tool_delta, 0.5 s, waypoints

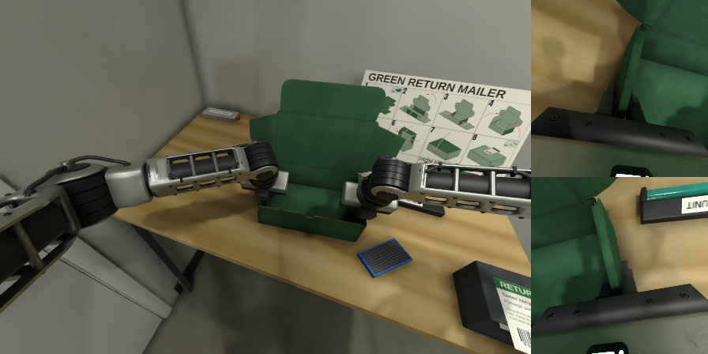R 239 475 330, 8 93 35, 97 0 -22, 9. L 6 474 386, 8 92 37, 98 0 -20, 20. Base. Head 1 47. Camera 1348, 0 73 68, 100 0 0

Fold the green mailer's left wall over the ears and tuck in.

R499501503500502500535 L498501505501499499525 B500500500
